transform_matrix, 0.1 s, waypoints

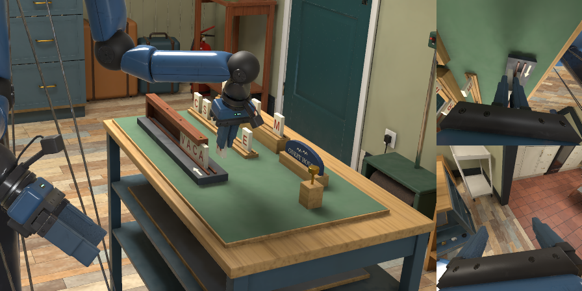R 403 -439 223, 80 12 -58, 34 -90 28, 94. L 406 270 121, -23 26 -94, -75 -67 0, 11. Base. Camera 793 -1176 720, -25 89 -38, 96 29 4
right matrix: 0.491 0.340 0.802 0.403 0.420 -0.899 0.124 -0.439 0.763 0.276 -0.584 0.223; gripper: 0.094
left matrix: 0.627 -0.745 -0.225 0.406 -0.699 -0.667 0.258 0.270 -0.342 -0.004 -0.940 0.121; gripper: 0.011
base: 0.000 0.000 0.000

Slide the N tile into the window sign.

right matrix: 0.490 0.340 0.803 0.403 0.421 -0.899 0.124 -0.439 0.764 0.277 -0.583 0.223
left matrix: 0.628 -0.746 -0.223 0.396 -0.700 -0.666 0.256 0.255 -0.339 -0.005 -0.941 0.113; gripper: 0.000
